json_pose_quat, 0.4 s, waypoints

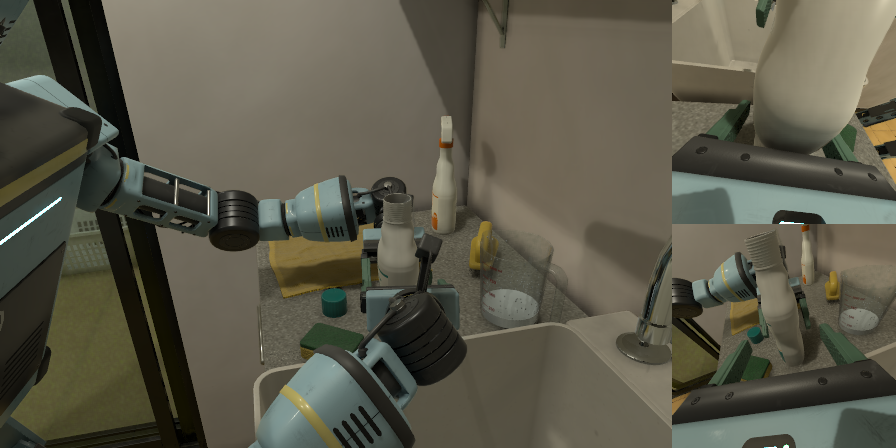R 586 138 165, 4 95 -32, 100 -4 0, 95. L 588 244 94, -3 -91 -42, -100 3 0, 90. Camera 510 -467 555, -3 91 -42, 100 0 -6
{"right": {"position": [0.586, 0.138, 0.165], "rotation": [0.405, -0.585, -0.562, -0.421], "gripper": 0.095}, "left": {"position": [0.588, 0.244, 0.094], "rotation": [0.386, 0.588, -0.605, 0.373], "gripper": 0.090}}

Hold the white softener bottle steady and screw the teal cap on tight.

{"right": {"position": [0.586, 0.163, 0.162], "rotation": [0.413, -0.580, -0.556, -0.428]}, "left": {"position": [0.586, 0.312, 0.104], "rotation": [0.377, 0.594, -0.610, 0.364]}}
